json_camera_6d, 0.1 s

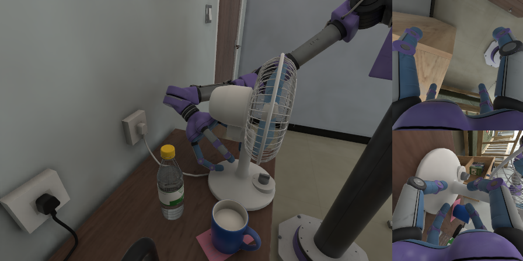R 107 85 603, 65 73 -21, -18 -12 -98, 70, tips 0 -46 178, 44 0 177, 0 44 178, -44 0 178. L 438 390 126, -1 86 52, -70 -37 61, 195, tips 0 110 179, 110 0 179, 0 -110 179, -110 0 179. Camera 1287, 1 -85 -52
{"right": {"position": [0.107, 0.085, 0.603], "rotation": [0.741, -0.669, -0.057, -0.184, -0.122, -0.975], "gripper": 0.070, "thumb": [0.000, -0.046, 0.178], "index": [0.044, 0.000, 0.177], "middle": [0.000, 0.044, 0.178], "ring": [-0.044, 0.000, 0.178]}, "left": {"position": [0.438, 0.390, 0.126], "rotation": [-0.713, 0.358, -0.603, -0.701, -0.375, 0.607], "gripper": 0.195, "thumb": [0.000, 0.110, 0.179], "index": [0.110, 0.000, 0.179], "middle": [0.000, -0.110, 0.179], "ring": [-0.110, 0.000, 0.179]}}

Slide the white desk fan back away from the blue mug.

{"right": {"position": [0.112, 0.088, 0.600], "rotation": [0.741, -0.670, -0.056, -0.184, -0.122, -0.975], "gripper": 0.076, "thumb": [0.000, -0.048, 0.179], "index": [0.047, 0.000, 0.178], "middle": [0.000, 0.048, 0.178], "ring": [-0.048, 0.000, 0.178]}, "left": {"position": [0.438, 0.390, 0.126], "rotation": [-0.713, 0.358, -0.603, -0.701, -0.375, 0.607], "gripper": 0.195, "thumb": [0.000, 0.110, 0.179], "index": [0.110, 0.000, 0.179], "middle": [0.000, -0.110, 0.179], "ring": [-0.110, 0.000, 0.179]}}
